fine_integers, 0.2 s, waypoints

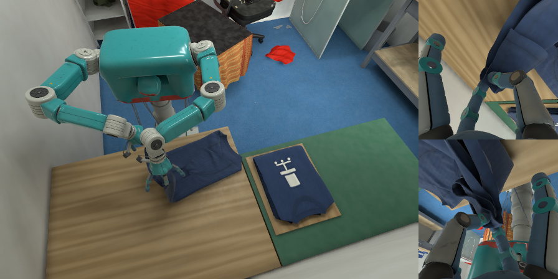R 412 -17 231, -23 33 -92, -91 -40 9, 0, tips 0 -5 121, 75 0 122, 0 7 125, -76 0 122. L 615 62 232, 38 7 -92, -85 -36 -38, 0, tips 0 8 121, 75 0 122, 0 -4 124, -75 0 122. Base. Camera 958 202 1132, -50 5 -86, 10 100 0
41168,-1694,23067,-24451,16283,5772,0,0,-511,12126,7541,0,12211,0,712,12482,-7587,0,12190,61536,6170,23236,-23545,15842,-4138,0,0,849,12058,7476,0,12195,0,-414,12438,-7543,0,12191,0,0,0

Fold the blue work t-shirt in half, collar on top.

41247,-2294,23119,-24201,16581,5748,0,0,2375,9613,7532,0,12217,0,-3498,7610,-7552,0,12206,61814,5088,23270,-23334,16137,-4294,0,0,-1827,9904,7485,0,12188,0,3637,7559,-7572,0,12152,-69,-113,185
